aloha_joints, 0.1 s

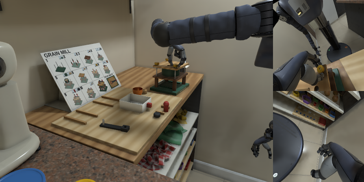R joints -24 11 -6 50 27 -11 -15, 96 -291 487, -37 0 -93, 93 0 -37, 60, tips 15 9 125, 21 84 126, 4 85 125, -12 85 122, -28 87 109. L joints 79 29 -77 76 115 -102 -98, 499 117 1070, 1 1 -100, 86 52 1, 25, tips 15 -27 124, 24 -67 125, 7 -67 125, -10 -42 56, -22 -42 51. Torso joints 799. Camera -156 956 1308, 71 -61 -35, -65 -76 -1
[1.377, 0.499, -1.350, 1.325, 2.003, -1.772, -1.709, 0.26, 0.015, -0.027, 0.124, 0.024, -0.067, 0.125, 0.007, -0.067, 0.125, -0.010, -0.042, 0.056, -0.022, -0.042, 0.051, -0.422, 0.195, -0.105, 0.873, 0.470, -0.187, -0.255, 0.63, 0.015, 0.009, 0.125, 0.021, 0.084, 0.126, 0.004, 0.085, 0.125, -0.012, 0.085, 0.122, -0.028, 0.087, 0.109, 0.799]

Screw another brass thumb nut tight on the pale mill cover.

[1.337, 0.652, -1.321, 1.495, 1.997, -1.489, -1.317, 0.25, 0.015, -0.027, 0.124, 0.024, -0.066, 0.124, 0.007, -0.067, 0.125, -0.010, -0.042, 0.056, -0.021, -0.041, 0.051, -0.417, 0.198, -0.111, 0.863, 0.476, -0.182, -0.255, 0.63, 0.015, 0.009, 0.125, 0.021, 0.084, 0.126, 0.004, 0.084, 0.125, -0.012, 0.085, 0.122, -0.027, 0.087, 0.109, 0.800]
